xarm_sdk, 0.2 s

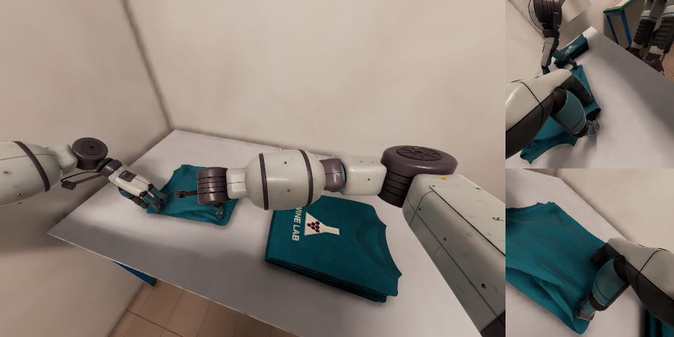R 600 181 27, 1 0 -100, 99 12 1, 116, tips 23 -8 152, 29 128 154, 6 128 155. L 536 444 25, -1 -12 -99, 6 99 -12, 46, tips 21 -24 153, 30 -91 155, 6 -91 155. Base. Head 9 43. Camera 228 12 560, 72 11 -68, 15 -99 0
right.set_servo_cartesian([599.7, 180.9, 27.3, 179.2, 0.1, 97.2])
right.set_gripper_position(825)
right.move_thumb(22.6, -8.0, 151.6)
right.move_index(29.5, 127.9, 153.8)
right.move_middle(5.9, 127.9, 154.6)
left.set_servo_cartesian([536.5, 444.5, 24.7, -173.2, 0.0, 176.7])
left.set_gripper_position(330)
left.move_thumb(21.2, -24.4, 153.2)
left.move_index(29.8, -91.2, 154.7)
left.move_middle(5.7, -91.0, 154.6)
base.move(0.0, 0.0, 0.0)
head.move(8.5, 43.0)

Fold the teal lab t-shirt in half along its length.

right.set_servo_cartesian([598.9, 179.8, 26.4, 177.4, 0.0, 96.3])
right.set_gripper_position(817)
right.move_thumb(23.4, -7.2, 151.9)
right.move_index(29.3, 127.9, 153.8)
right.move_middle(5.5, 127.7, 154.6)
left.set_servo_cartesian([536.5, 444.6, 21.8, -173.2, -0.2, 176.6])
left.set_gripper_position(335)
left.move_index(29.8, -90.9, 153.9)
left.move_middle(5.8, -92.2, 154.7)
head.move(8.5, 43.1)
